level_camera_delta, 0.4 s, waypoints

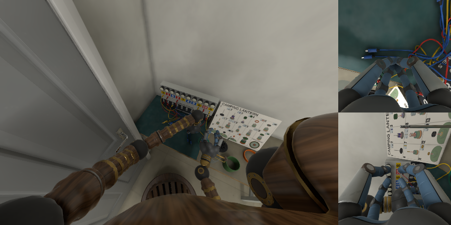R 311 730 347, 44 0 90, -64 71 31, 36, tips 0 -27 179, 27 0 179, 0 28 179, -28 0 179. L 187 893 440, 2 99 10, -73 -6 68, 0, tips 0 12 179, 8 1 180, -1 -8 182, -12 -3 179. Base. Head -10 54. Camera 945, 0 81 58, 100 0 0

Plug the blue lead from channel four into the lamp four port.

R500500500500500500501i500500500m500500500r500500500 L493445505490452478500t500467476i454499458m501549456r544503462 B500500500 E500500
